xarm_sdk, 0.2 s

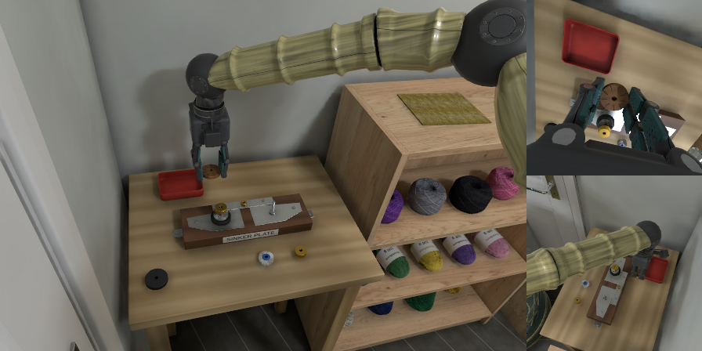R 865 -36 931, -1 0 -100, -29 -96 0, 42. Base. Camera 242 250 1512, 62 -43 -66, -52 -85 7
arm.set_servo_cartesian([864.8, -35.5, 930.8, 179.7, 0.3, -16.9])
arm.set_gripper_position(321)
base.move(0.0, 0.0, 0.0)

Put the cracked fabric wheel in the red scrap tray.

arm.set_servo_cartesian([906.2, -5.1, 918.9, 180.0, -0.4, -16.9])
arm.set_gripper_position(286)
base.move(0.1, 0.0, 0.0)
